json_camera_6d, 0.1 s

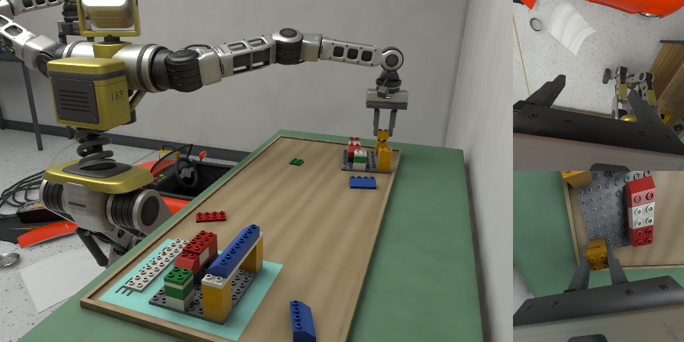R 370 -115 1283, 0 93 37, -98 -7 18, 30. L -633 -409 1564, 0 93 37, 92 14 -35, 110. Base. Camera 1272, 0 -93 -37
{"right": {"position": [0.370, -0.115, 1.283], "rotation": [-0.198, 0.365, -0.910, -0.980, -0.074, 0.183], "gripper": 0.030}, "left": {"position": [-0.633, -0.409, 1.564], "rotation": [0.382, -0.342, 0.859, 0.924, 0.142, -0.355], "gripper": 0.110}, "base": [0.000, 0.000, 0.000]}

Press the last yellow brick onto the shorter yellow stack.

{"right": {"position": [0.370, -0.111, 1.285], "rotation": [-0.197, 0.365, -0.910, -0.980, -0.074, 0.183], "gripper": 0.000}, "left": {"position": [-0.633, -0.409, 1.564], "rotation": [0.382, -0.342, 0.859, 0.924, 0.142, -0.355], "gripper": 0.110}, "base": [0.000, 0.000, 0.000]}
